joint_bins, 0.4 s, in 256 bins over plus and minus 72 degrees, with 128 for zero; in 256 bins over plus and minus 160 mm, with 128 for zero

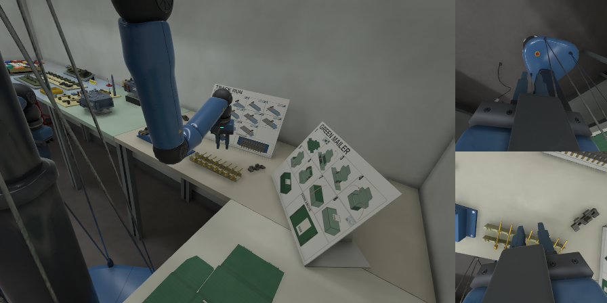R joints 23 4 107 -1 -102 -23, 455 -375 84, 14 -7 -99, -1 -100 7, 28. L joints 2 -42 143 0 -101 -2, 185 220 89, 0 0 -100, 0 -100 0, 17. Torso joints 719. Base. Camera -417 -417 547, 87 2 -49, 7 -99 9

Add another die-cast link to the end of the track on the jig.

152 143 109 131 123 165 77 128 128 128 128 128 128 46 128 128 128 128
